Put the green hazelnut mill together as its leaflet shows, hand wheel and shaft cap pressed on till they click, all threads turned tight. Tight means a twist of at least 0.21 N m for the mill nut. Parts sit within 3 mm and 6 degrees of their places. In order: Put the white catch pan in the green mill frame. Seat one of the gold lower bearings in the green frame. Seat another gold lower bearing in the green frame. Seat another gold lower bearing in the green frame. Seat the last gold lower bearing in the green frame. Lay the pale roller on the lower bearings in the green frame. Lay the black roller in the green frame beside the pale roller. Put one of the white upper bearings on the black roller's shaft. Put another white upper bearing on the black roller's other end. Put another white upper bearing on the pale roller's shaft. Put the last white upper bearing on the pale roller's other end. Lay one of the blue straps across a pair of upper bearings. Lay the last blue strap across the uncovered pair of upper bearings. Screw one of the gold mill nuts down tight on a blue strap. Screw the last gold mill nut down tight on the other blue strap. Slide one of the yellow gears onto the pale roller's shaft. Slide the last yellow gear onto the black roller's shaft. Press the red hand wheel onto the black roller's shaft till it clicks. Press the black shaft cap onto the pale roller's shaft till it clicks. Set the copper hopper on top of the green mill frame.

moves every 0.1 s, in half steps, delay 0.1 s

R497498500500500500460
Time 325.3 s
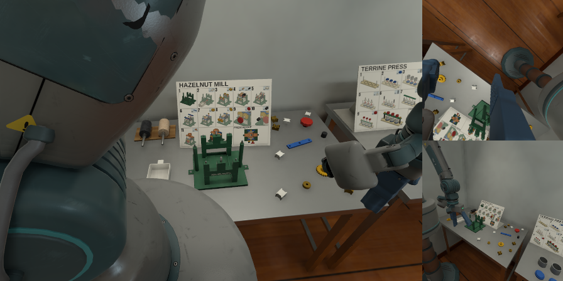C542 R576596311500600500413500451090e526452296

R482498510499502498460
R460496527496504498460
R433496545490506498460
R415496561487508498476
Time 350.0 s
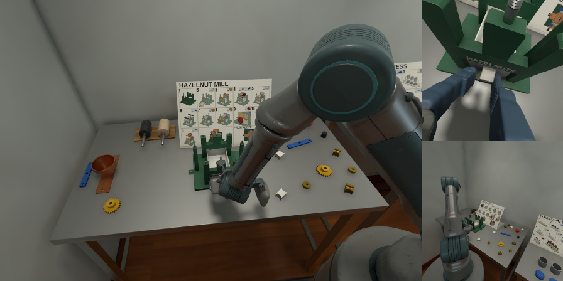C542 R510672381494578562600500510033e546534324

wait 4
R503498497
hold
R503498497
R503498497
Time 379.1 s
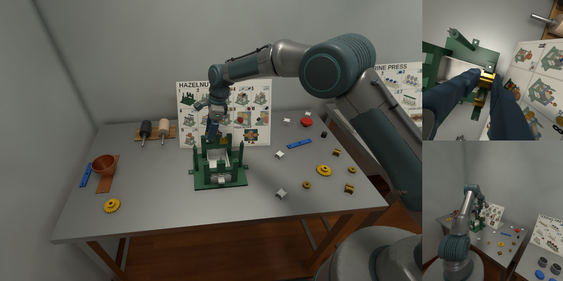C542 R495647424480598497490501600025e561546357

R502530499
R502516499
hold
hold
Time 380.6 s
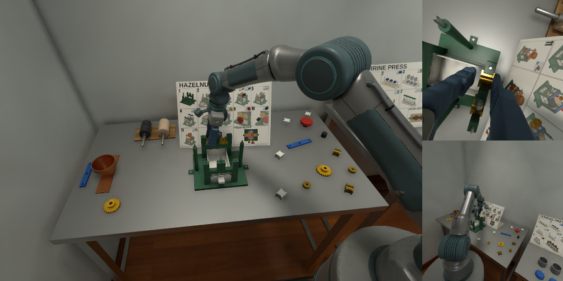C542 R495650425480598498490500600034e560547357

R531418499500494500500
R561446500502490499500
R587480498502486496500
R606506500502482496500
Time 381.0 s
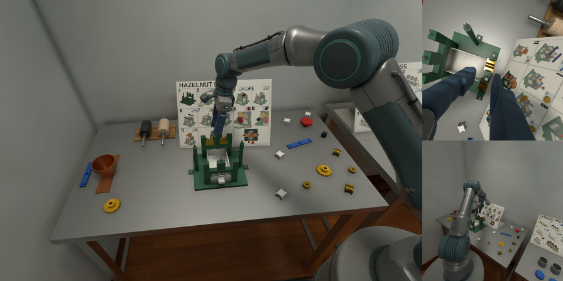C542 R504637425481598498485499599034e566539354

R615516500502480496500
R619520499502480496500
R618522498503480495500
R616524499503480495500
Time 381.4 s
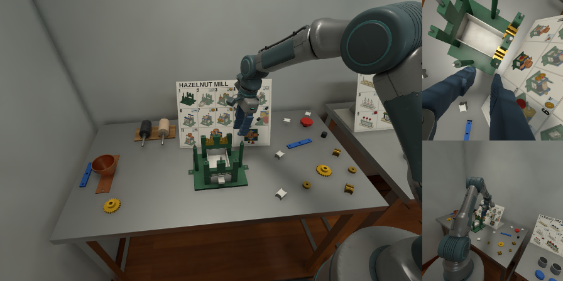C542 R527641425484599497471498596034e576532353

R615526500503480495500
R616526499502480496500
R616524499503482495500
R618524500503482495500
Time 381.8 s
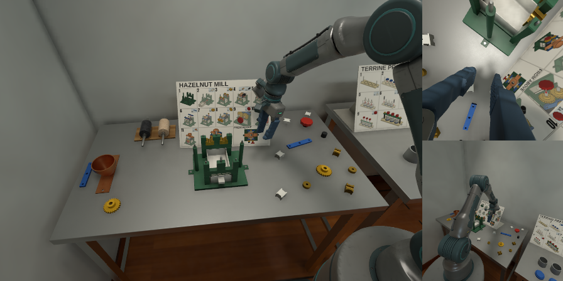C542 R554647426488599497456497590034e588528355

R616524499502480493500
R616526499502480493500
R615524500503480495500
R618524500503480495500
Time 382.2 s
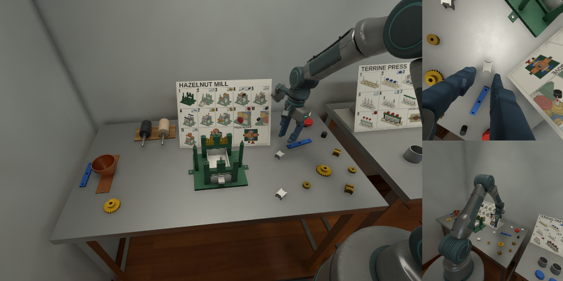C542 R578653426492600497443497582034e598527357

R616524499503482495500
R615526500503482495500
R615526500502480493500
R615526500502480493500
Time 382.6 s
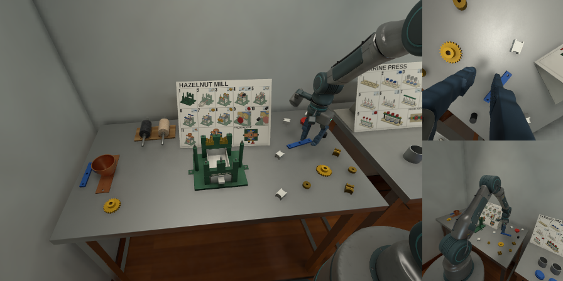C542 R599658427494600498433498575034e606528358

R615524500503480495500
R612524500503482495500
R606522500503482495500
R584518498502486496500
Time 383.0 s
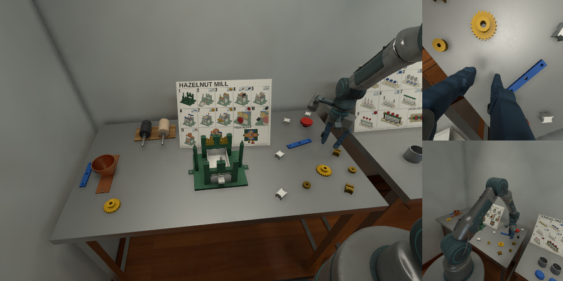C542 R626665427498600499422499563034e619531362

R558512499502490496500
R531506499
R511500498
hold
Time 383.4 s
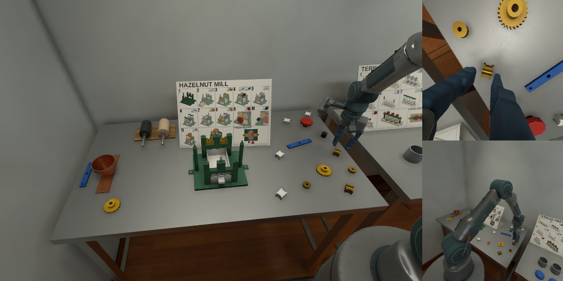C542 R634667428500600500419500559034e623533363

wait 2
R499498498
hold
R497498500
R496498498
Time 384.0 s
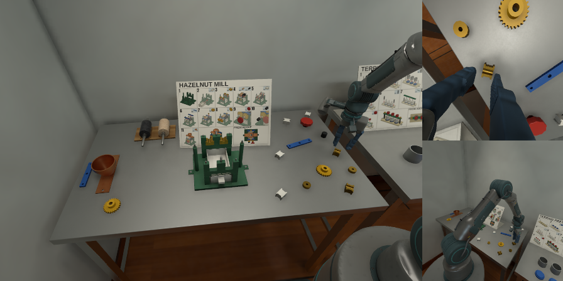C542 R634667427500600500420500560034e623533363

R496498498
hold
R499498498
hold
R497512497500498500506
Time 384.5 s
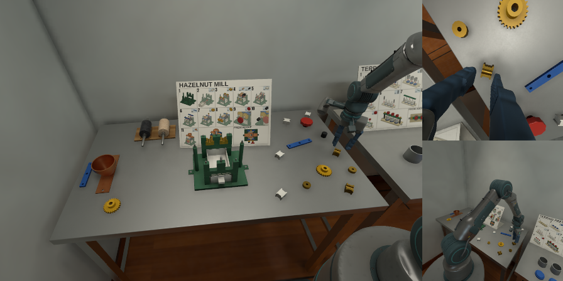C542 R634667428500600500420500560034e623533363

R495534494502494499500
R496550493502494499500
R498548494
R499534496
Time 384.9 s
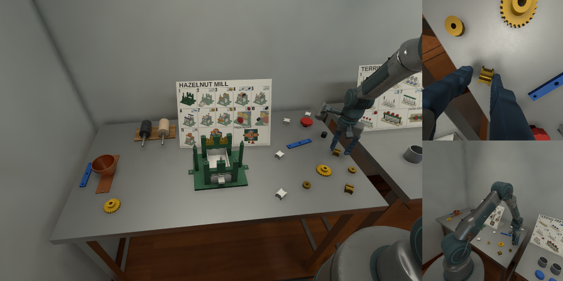C542 R633676427500600500418500557040e623537367

hold
R499500498
hold
hold
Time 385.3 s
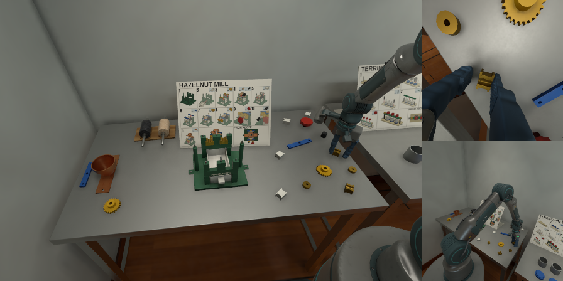C542 R633678427500600500418500557040e624538368

R499498498500500500460
hold
hold
hold
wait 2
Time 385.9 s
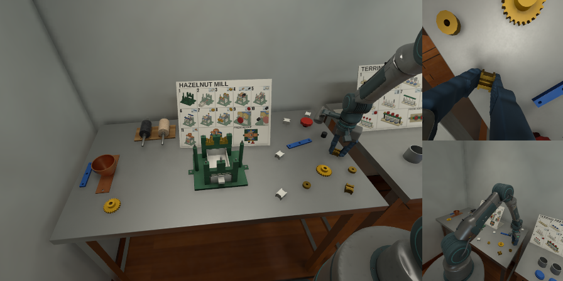C542 R633678427500600500418500557024e624539368

R492488497
R476472491500504500500
R450458483503510500500
R421458474503516500500
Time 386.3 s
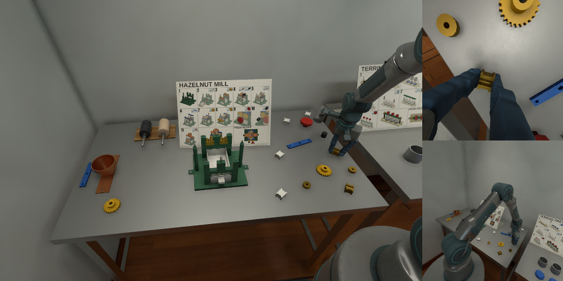C542 R631676426500600500418500558024e622537367

R401460470504520502500
R394464468503520503500
R396464466503520503500
R396464466503520503500
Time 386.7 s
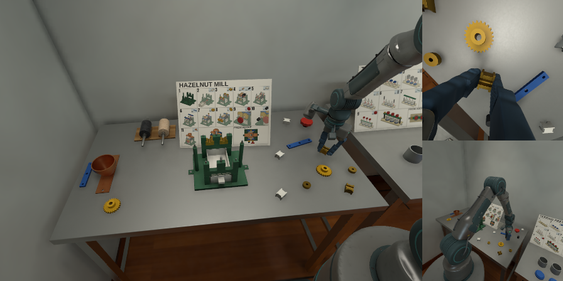C542 R613668420500600503427498568024e612528359

R397462468503522503500
R397462468503522503500
R396464466503520503500
R396464466503520503500
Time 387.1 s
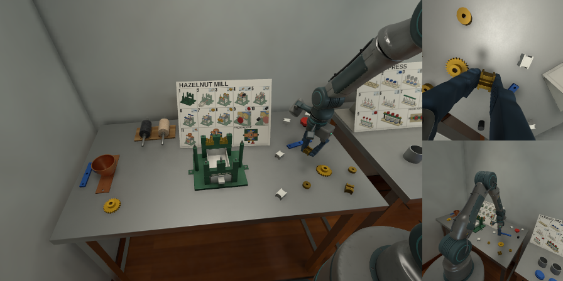C542 R591661414499600506438495579024e601522351

R397464468501522504500
R399464469503522503500
R397464468503520503500
R397464468503520503500
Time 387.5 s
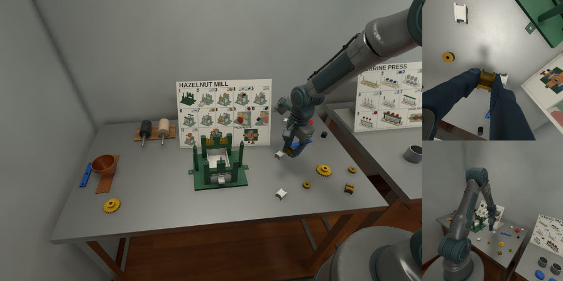C542 R570654407499600508451492587024e592518343

R397462468503520503500
R400462468503520503500
R399464467503522503500
R399464467503522503500
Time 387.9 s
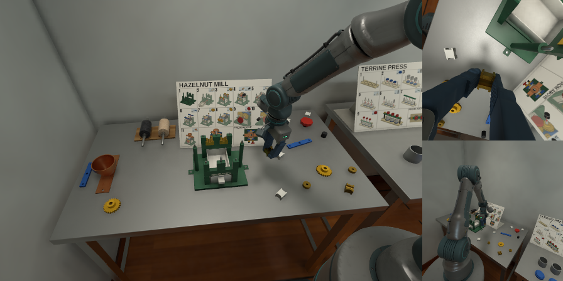C542 R548647400499599511465490593024e584516335

R399464467503520503500
R400462468503520503500
R407470470503520503500
R418486473503518503500
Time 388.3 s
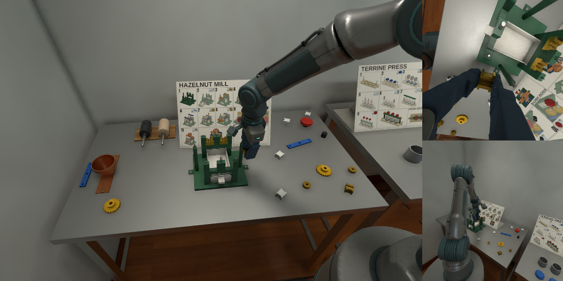C542 R524639393500599513482487597024e574517329

R440506481503512503500
R468522488
R492524494500502503500
R500512497
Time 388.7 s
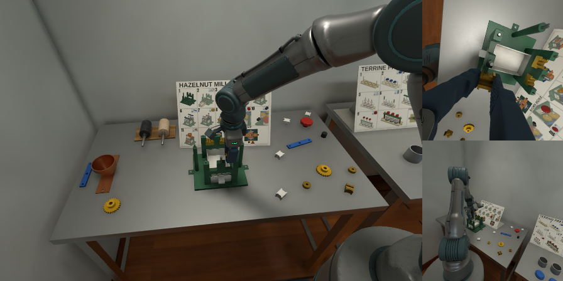C542 R513641389500599515489485598024e569520329

hold
hold
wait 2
R504496499
hold
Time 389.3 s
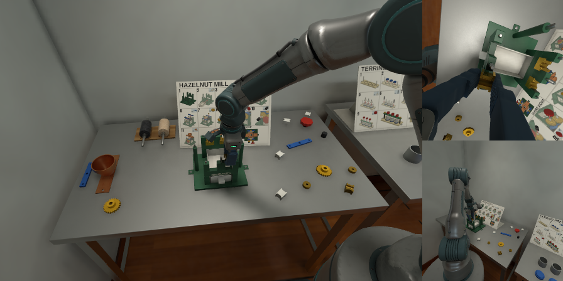C542 R513642389499599515490485598024e569520329

R504496499
hold
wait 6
R503502497499500498500
R502508496499502498500
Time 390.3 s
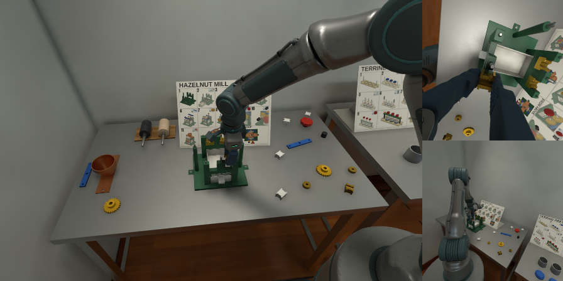C542 R513642389499599515490485598024e569520329

R500510497
R502506499
R501502502
R501500504498500501500
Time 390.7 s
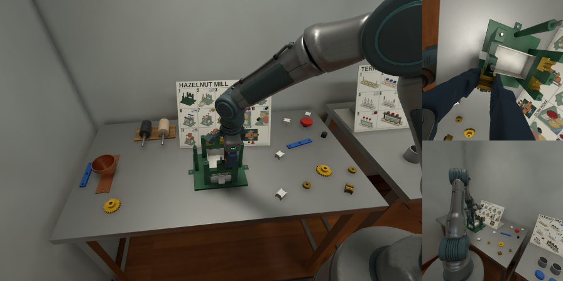C542 R513645390500599514490486599024e567521330

R503500503492500499500
R503502500486500499500
R502506499485500498500
R503508497486500499500
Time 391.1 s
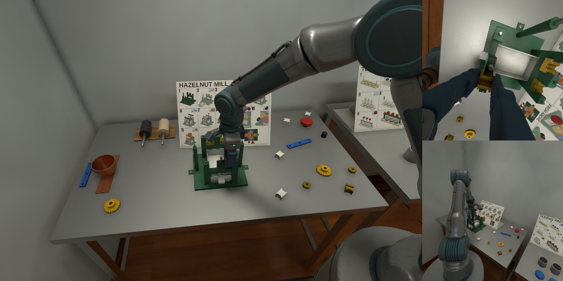C542 R513646390501600505490495599024e566523334

R502504496
hold
hold
hold
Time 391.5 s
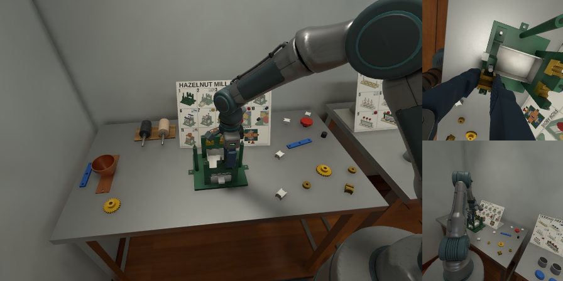C542 R513647390501600502490498599024e566524335

R502514499497500500500
R503532500
R503538500497500500500
R503530497
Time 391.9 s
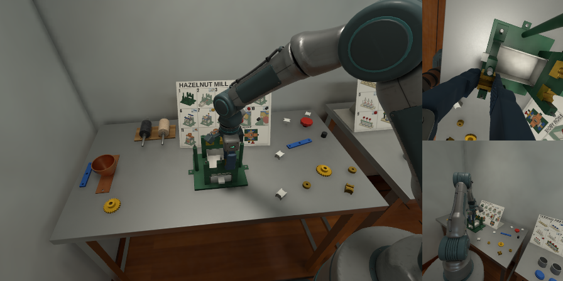C542 R513652390501600500490500600024e565526337

R503514497
R503504497
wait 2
R502498499500500500510
hold
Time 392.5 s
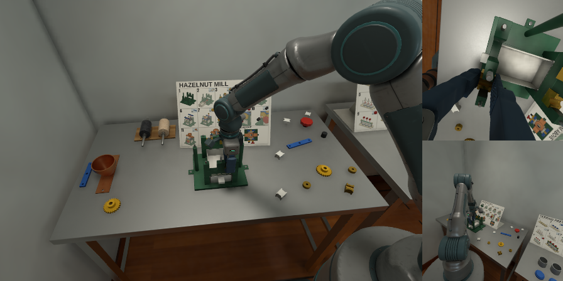C542 R513655390501600500490500600024e563528339

hold
hold
hold
hold
R503470500
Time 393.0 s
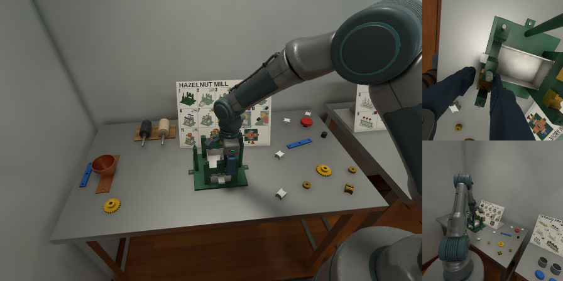C542 R513655390501600500490500600035e563528339

R504442502
R516422500
R531424496500498500500
R560444498500494500500
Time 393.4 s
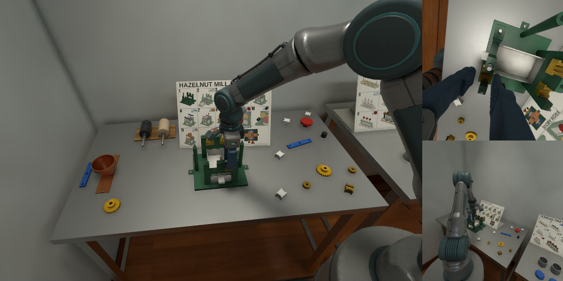C542 R514646390501600500490500600035e567524336

R587468498500490500500
R604484497500488500500
R608488496500488500500
R609488497499490498500
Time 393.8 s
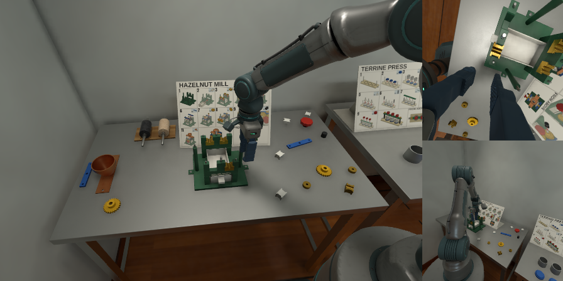C542 R530638390500600500484500599035e578516331

R609488497499490498500
R609490497500490500500
R611490496502488499500
R611490496500488497500
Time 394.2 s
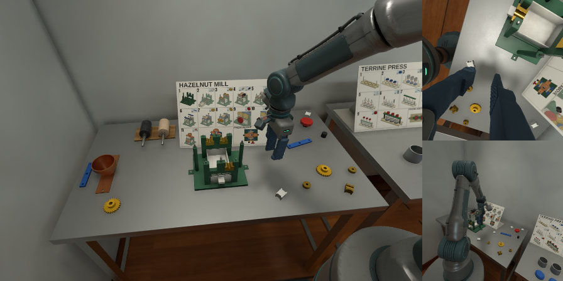C542 R555636390500600500475500597035e592510326

R609488497500490497500
R606490497500490500500
R601490497500490500500
R580492497500492497500
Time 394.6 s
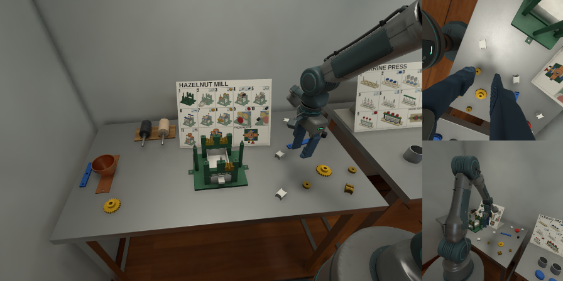C542 R575634390500600500468500595035e600507322

R557494498500494497500
R530496498
hold
hold
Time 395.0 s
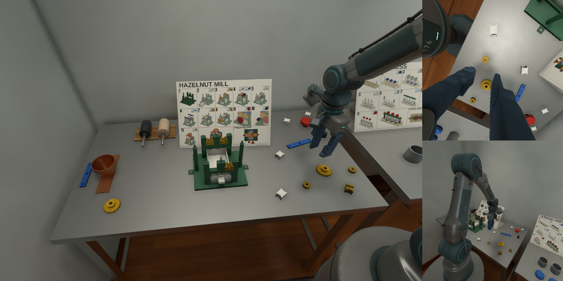C542 R587633389500600500464500593035e604506320

hold
hold
hold
B500504500
